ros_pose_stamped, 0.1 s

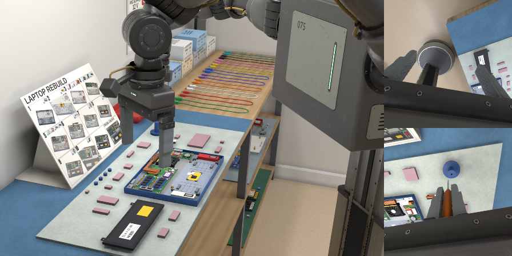R 262 -777 139, 2 1 -100, -50 -86 -2, 14. L 530 124 371, 0 0 -100, 34 -94 0, 110. Base. Camera 742 981 766, -31 -88 -37, -95 31 4
right_pose: {position: {x: 0.2621, y: -0.7772, z: 0.1394}, orientation: {x: -0.965, y: 0.261, z: -0.005, w: 0.009}}
right_gripper: {position: 0.0136}
left_pose: {position: {x: 0.5301, y: 0.1237, z: 0.3709}, orientation: {x: -0.985, y: -0.174, z: 0.000, w: 0.002}}
left_gripper: {position: 0.1100}
base: {forward: 0.0000, left: 0.0000, turn_left: 0.000}

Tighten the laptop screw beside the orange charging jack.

right_pose: {position: {x: 0.2683, y: -0.7419, z: 0.1362}, orientation: {x: -0.995, y: 0.095, z: -0.006, w: 0.011}}
right_gripper: {position: 0.0001}
left_pose: {position: {x: 0.5308, y: 0.1232, z: 0.3706}, orientation: {x: -0.985, y: -0.174, z: 0.001, w: 0.002}}
base: {forward: 0.0000, left: -0.0001, turn_left: 0.000}
